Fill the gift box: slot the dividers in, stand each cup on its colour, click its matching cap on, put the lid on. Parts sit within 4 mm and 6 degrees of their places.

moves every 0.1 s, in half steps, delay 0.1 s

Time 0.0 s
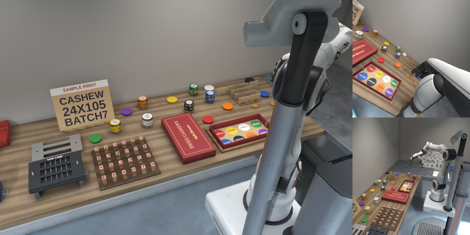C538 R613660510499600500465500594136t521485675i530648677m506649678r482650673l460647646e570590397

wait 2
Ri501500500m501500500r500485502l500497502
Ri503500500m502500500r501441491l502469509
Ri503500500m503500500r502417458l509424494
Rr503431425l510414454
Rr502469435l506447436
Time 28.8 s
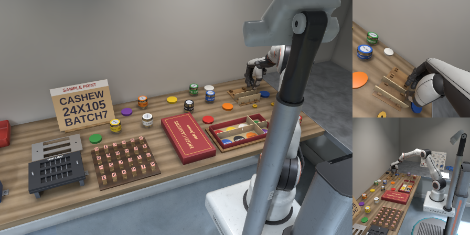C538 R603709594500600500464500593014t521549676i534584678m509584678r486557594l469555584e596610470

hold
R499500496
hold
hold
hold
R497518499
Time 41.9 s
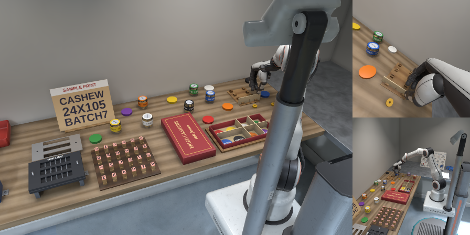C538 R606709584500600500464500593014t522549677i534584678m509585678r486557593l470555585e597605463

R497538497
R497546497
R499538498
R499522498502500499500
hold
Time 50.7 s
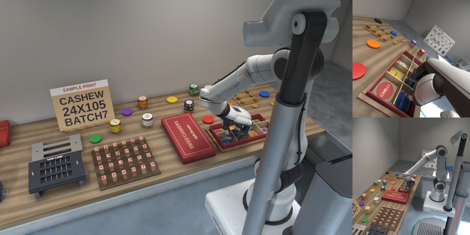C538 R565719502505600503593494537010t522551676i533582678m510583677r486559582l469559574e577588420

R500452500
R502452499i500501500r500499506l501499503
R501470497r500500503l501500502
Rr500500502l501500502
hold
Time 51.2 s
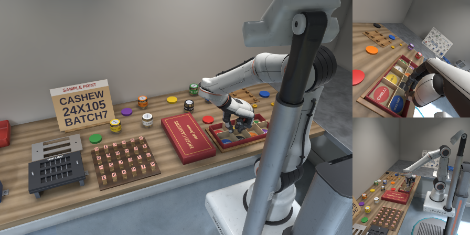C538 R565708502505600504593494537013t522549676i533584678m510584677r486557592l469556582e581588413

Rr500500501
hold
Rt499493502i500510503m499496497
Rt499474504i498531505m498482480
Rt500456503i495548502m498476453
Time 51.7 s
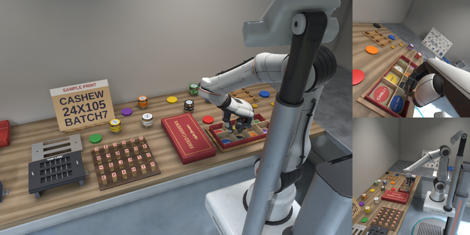C538 R565708502505600503593494537019t521545677i534591680m509581675r486557594l470556584e581588413

Rt501450498i491548496m500486442
Rt501460495i491533494m501498455
Ri493516495m502502477
Rm501500491
hold
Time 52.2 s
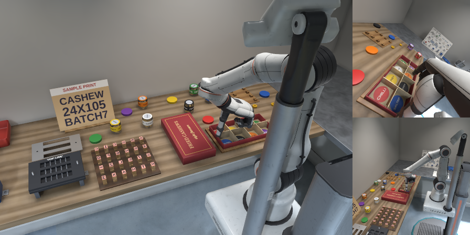C538 R565708502505600503593494537097t522485675i522646677m509562607r486557594l470556584e581588413

Rm500500499
hold
R507496502t500508502i500497501
R525484510500502500500t500514502i500492501
R549476518500506500500t500515501i500489500
R576480528499514503500t500511499i500490499
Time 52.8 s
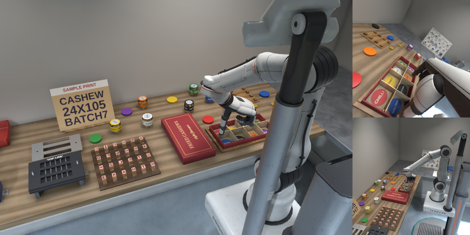C538 R568706504505600503593494536083t522495677i522638679m509562606r486557594l470556584e582588412

R595488534499518503500t499509499i500491499
R603494537500520500500t499511500i500489500
R601496538500522500500t500514500i500487500
R601496538500522500500t500513500i500487500
R605496539501524497500t500511500i500488500
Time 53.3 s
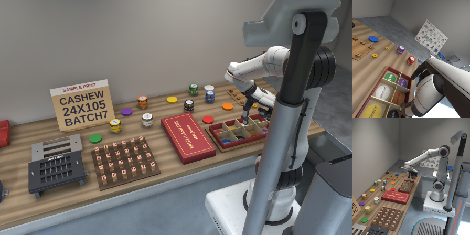C538 R594703514501600501598499519055t522514677i522619678m509562606r486557594l470556584e581588414

R603496537501524497500t500509500i500495500
R603496537501524497500t500502500i500495500
R603498537502522499500t500502500i500497500
R600498536500522500500t500499500i500499500
R600498536499520498500t500507499i500493499m500500498r500500498l500500499
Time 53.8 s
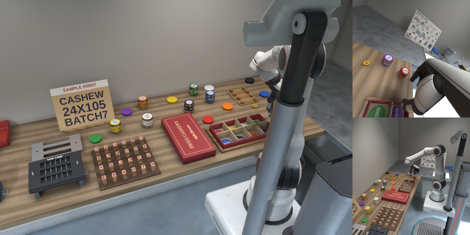C538 R622703524499600500600501498041t521523677i522609678m509562606r486557594l470556584e582589428

R596498536501518497500t500502500i500499500m499500500r499500500l500499501
R579502529501514497500t500507500i500494500m500500499r500500499l500499500
R556504520501508497500t500499501i500502501m500500501r500500501l500500501
R529502511
Rt500497500
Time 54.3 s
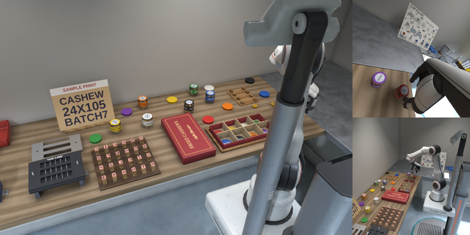C538 R644703533499600500599501485035t522527677i522606678m509562605r486557593l469555584e589593442

hold
R497500499
hold
hold
hold
R497500497
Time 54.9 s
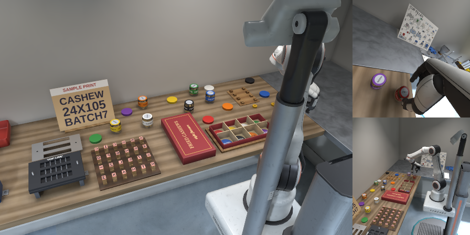C538 R644703533500600500599500485038t521525677i522607678m509562605r486557594l469556585e589593442

hold
hold
hold
R499510498
R501524497
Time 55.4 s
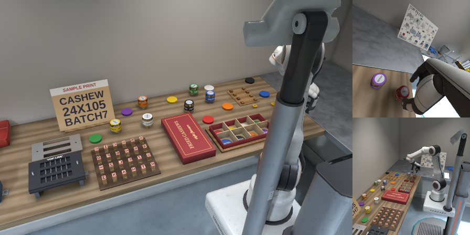C538 R643703533500600500599500485038t521525677i522607678m509562605r486557594l469556585e589593442

R501534497
R502534499
R499530498
R499524498
R499512498
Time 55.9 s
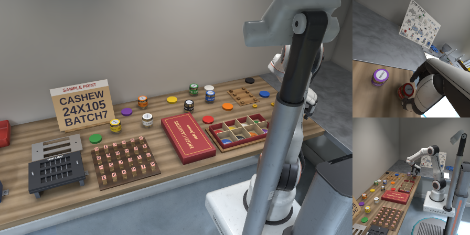C538 R644712532500600500599500485038t521525677i522607678m509562605r486557594l469556585e590594446

hold
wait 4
R500496500
hold
hold
R501500497
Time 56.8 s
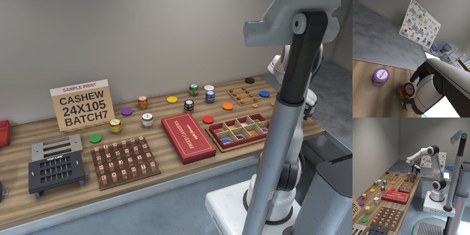C538 R644713533500600500599500485038t521525677i522607678m509562605r486557594l469556585e590595447

hold
Rt500506500i500494500
hold
R499498498502502499500i500494499
Rt500504500i499494499
Rt500504500i499495500
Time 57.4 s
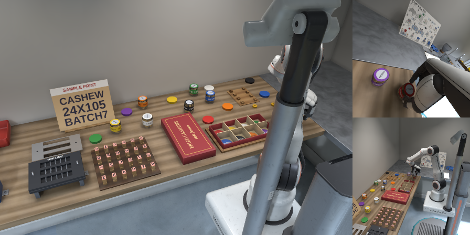C538 R644713532500600501599500484030t522530677i522601678m509562605r486557594l469556585e590595446

Rt500501500i499500500
Rt500503499i501497499m500500499r500500499l501500499
Rt500507498i501492498m500500496r500500496l501501496
R497484499t500509498i501491498m500500495
R492460496m500500495r500500496l501501496
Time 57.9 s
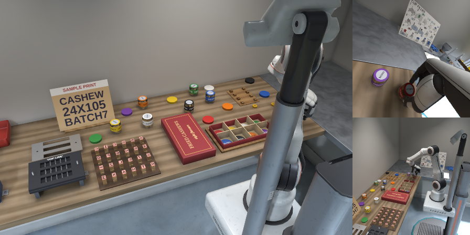C538 R644713532500600501599500484027t521532676i522599678m509562604r486557592l470556583e590595446

R475440494500504500500t501509499i501491499m500500495r500500496l501501497
R447432489498510501500m500500496r500500496l501501497
R422444485498512501500m500500496r500501496l500501497
R407466483501514502500i501491498m500500496r500501496l500501497
R400486481501516502500m500500496r500501496l500501497
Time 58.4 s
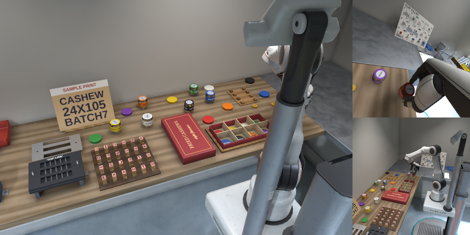C538 R633699530500600501598500478026t522533676i522599678m509562596r486557586l470558577e586592439

R396494482499518503500m500500496r500501496l500501497
R396498482497518503500
R398498482497518503500m500501497r499502498l500501498
R397498480499518503500
R395496480499518503500
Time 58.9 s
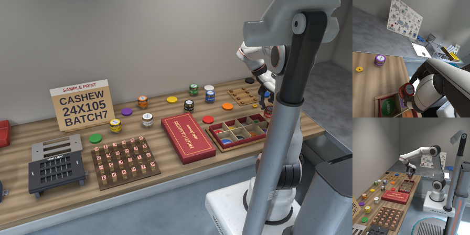C538 R605697526501600501593500463027t522532676i522599678m509562590r486559581l469559573e580591438

R395496480499518503500t500509498m500501499r500502499
R398498482499518503500
R396498482499518503500
R395498480498518505500
R398500482499516504500
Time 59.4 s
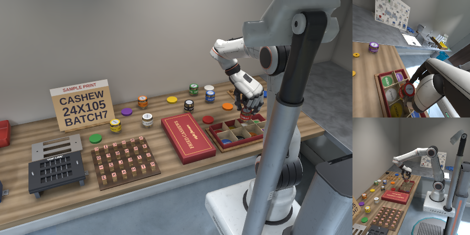C538 R577696520501600502585500447027t521532676i522599678m509564589r486561580l469560572e573593441

R398506483499514503500
R414514484499512503500
R440526488
R468524493499504504500
R488512496
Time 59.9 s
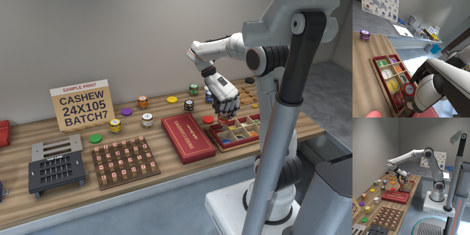C538 R553699516501600501578500438027t521532676i522599678m509564588r486561580l469560572e565596446

hold
hold
hold
hold
hold
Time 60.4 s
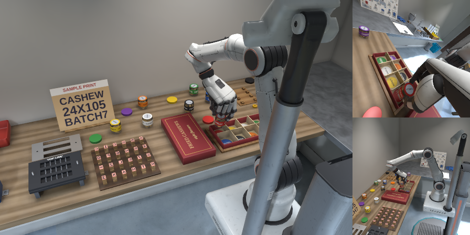C538 R551701516500600501578501437027t521532676i522599678m509564588r486561580l469560572e565596447

R504500499
hold
hold
hold
R501512497
R501528496500498500500
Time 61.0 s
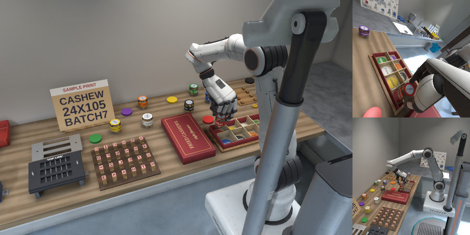C538 R551701516499600501578501437027t521532676i522599678m509564588r486561580l469560572e565596447

R501540496
R502540499498500501500
R502532499498500501500
R504522499
R501510497
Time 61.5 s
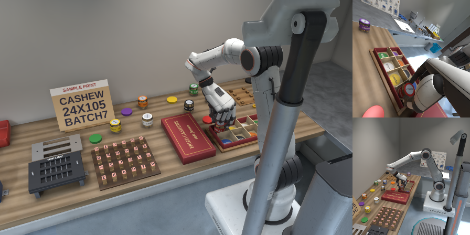C538 R551711516500600500578500437027t521532676i522599678m509564588r486561580l469560572e563598451

R501502497
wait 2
Rt500507499i501493499
Rt500502500i500498500
Rt500499500i500501500
R502498499t500499500i500501500
R502496499t500498500i500502500
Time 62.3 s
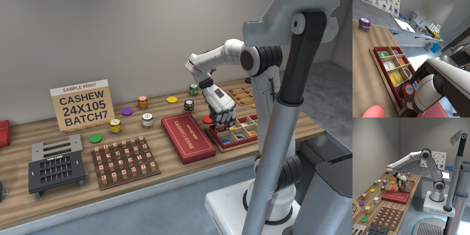C538 R551712515500600500578500438030t521531676i521600678m509564588r486561580l469560572e563598451

R504490499t500498500i500502500
R512472504t500498500i500502500
R525456510500498500500i500502500m500499506r500497504l501497503
R555458523500496500500i500502500m500499508r500498504l500498504
R581468535500496500500m500499508r500497509l501497508
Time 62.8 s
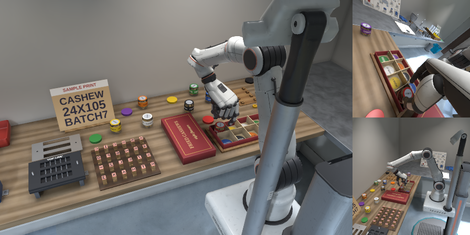C538 R555705517499600500579501438033t521529676i521603678m509563592r486559582l469558574e565597449

R596480542500494500500m500500509r500500506l500499505
R599490545501492497500m500500508r500499504
R601498544501492497500m500500506r500500503l500500502
R601500544501492497500l501500502
R601498544501490497500m500500502r500500503l501500502
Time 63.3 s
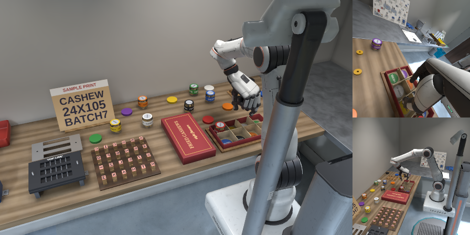C538 R581702529499600500583501444033t521529676i521604678m509562604r486558590l469556581e572597451

R601498544501490497500r500500503l501500502
R598500543501492497500r500499502l500500502
R598500543501492497500r500499502
R598500543503490497500l500499501
R599498545504490499500
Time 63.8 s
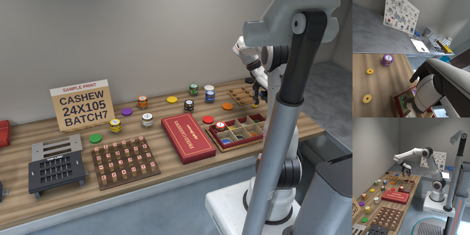C538 R608702542499600499587500451033t521529676i522604678m509562605r486557594l469556584e580600457

R601498544502492499500
R601498544501492497500l501500500
R597500544503492497500
R591502541503492497500
R575504532
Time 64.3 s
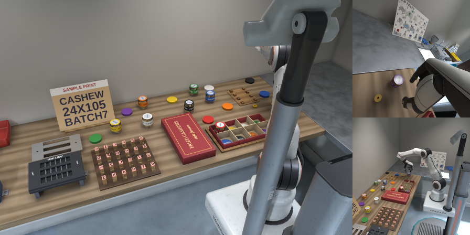C538 R635702555499600499591501458033t521529676i522604678m509562605r486557594l470555584e589606466

R558504526
R530502513504498499500
R509500501
R499498498
hold
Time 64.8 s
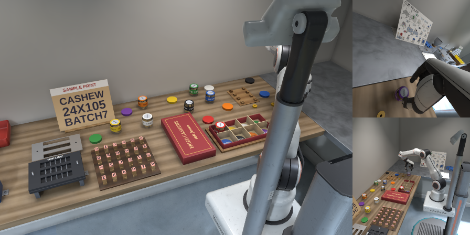C538 R646703560499600501592501460033t521529676i522604678m509562605r486557594l470555584e594610470

hold
hold
hold
R497496497
hold
hold
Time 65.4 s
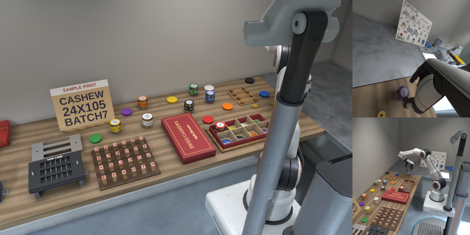C538 R645703560500600501592501460033t521529676i522604678m509562605r486557594l470555584e594610470

hold
R499512498t500497500i500503500
R499526498
R499536498t500497500
R501536497500500500500
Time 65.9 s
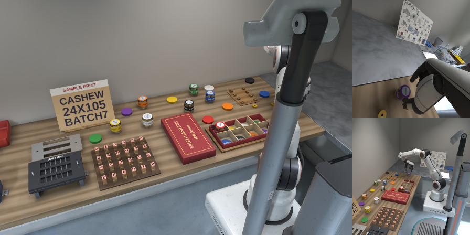C538 R645707560500600501592500460037t521526676i522607678m509562605r486557594l470555584e594611471

R501532496
R499526496
hold
R499500498
hold
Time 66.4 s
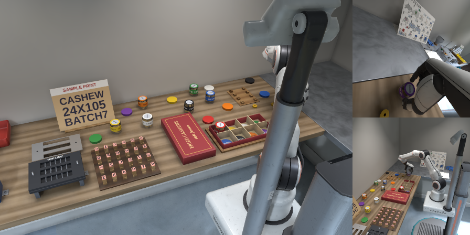C538 R645714560500600500591500460038t521526676i522607678m509562606r486557594l470555584e594613473

hold
R499498498
hold
Rt501506500i500495500
R499498498500502500500
Rt500505500i500495500
Rt500504500i500495500
Rt500504500i500495500
Ri500494500
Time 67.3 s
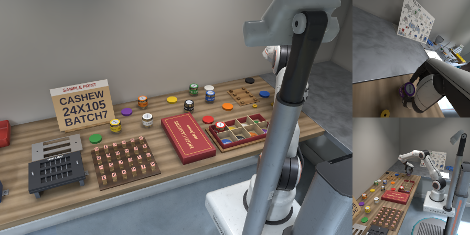C538 R645714560500600500591500459028t522532676i522601678m509562605r486557594l470555584e594613473

Rt500501500i500497499r500500499
Rt500505499i500494498m500500497r500501497l500501498
R498484494t501509498i501490498m500499495r500500496l501500496
R495460491t501510498i501491498r500500496l501501496
R482438481500504500500t501510498m500500495r500500496l501501496
R463434462500510500500i501491498m500500495r499500496l501501496
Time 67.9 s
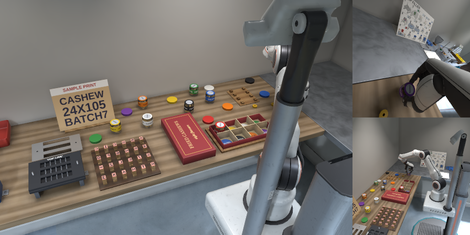C538 R645710559500600500591500459026t522533676i522599678m509561601r486557590l470556581e594611472

R444444446500514500500r499500496l500501497
R433464433498516501500m500500496r500501496l500501497
R427480428498518501500m500500496r500501496l500501497
R426490425498520501500
R427494426498520501500m500501496r499501497l500501497
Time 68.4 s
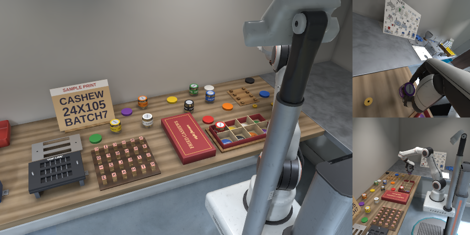C538 R630698544500600501585501447026t522533676i522599678m509562594r486558584l470558575e587601459

R426494425496520501500
R426496425496518501500m500501497r500502498
R427502426496516501500
R437512438498514501500
R458522455m500501499r499502499
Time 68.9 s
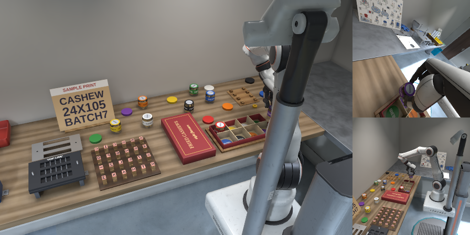C538 R610697524501600501575500434027t522533676i522599678m509563589r486559580l469559573e582594446

R475522473497504503500
R491510488
R499502496
hold
hold
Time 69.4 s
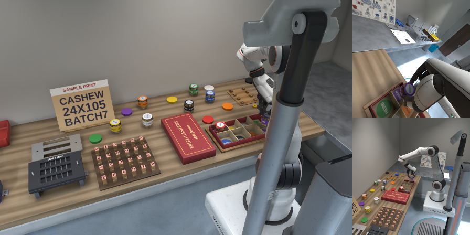C538 R604701518500600501572500431027t522533676i522599678m509564589r485561580l469559572e580593443

hold
hold
R502500499
hold
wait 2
R502514499
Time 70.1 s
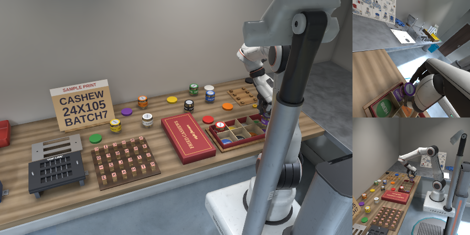C538 R604701518500600500572500431027t522533676i522599678m509564589r485561580l469559572e580593444

R502530499
R501542497
R501542497
R501532497
R501524497
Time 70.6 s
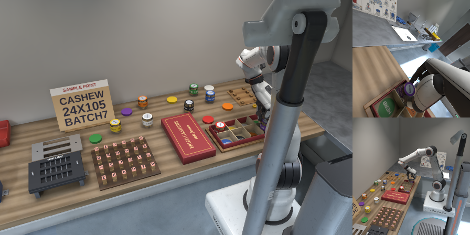C538 R604710518500600500572500431027t522533676i522599678m509564589r485561580l469559572e580595447

R499512498
hold
hold
Rt500507499i501493499
Rt500502500i500498500
Rt500499500i500501500
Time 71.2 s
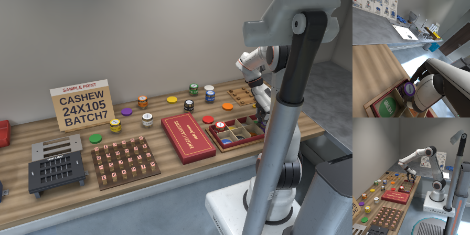C538 R604713518500600500572501431027t522533676i522599678m509564589r485561580l469559572e580595448

Rt500499500i500501500
R500498500t500498500i500501500
R500490500t500497500i500502500
R497470499
R488454502500498500500m500499502r500499501l500499501
